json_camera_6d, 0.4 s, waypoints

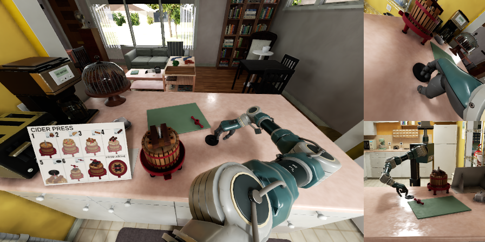R 239 101 736, -24 73 64, -97 -18 -16, 29, tips 15 25 125, 23 69 126, 6 69 125, -10 41 64, -22 40 56. Base. Head -61 41. Camera 592, 0 -75 -66
{"arm": {"position": [0.239, 0.101, 0.736], "rotation": [-0.001, 0.656, -0.755, -0.971, -0.180, -0.155], "gripper": 0.029, "thumb": [0.015, 0.025, 0.125], "index": [0.023, 0.069, 0.126], "middle": [0.006, 0.069, 0.125], "ring": [-0.010, 0.041, 0.064], "little": [-0.022, 0.040, 0.056]}, "base": [0.000, 0.000, 0.000], "head": [-1.059, 0.723]}

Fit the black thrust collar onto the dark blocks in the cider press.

{"arm": {"position": [0.239, 0.097, 0.732], "rotation": [0.024, 0.662, -0.749, -0.976, -0.145, -0.160], "gripper": 0.042, "thumb": [0.015, 0.018, 0.124], "index": [0.023, 0.076, 0.126], "middle": [0.006, 0.076, 0.125], "ring": [-0.010, 0.041, 0.066], "little": [-0.021, 0.040, 0.059]}, "base": [0.000, 0.000, 0.000], "head": [-1.058, 0.723]}
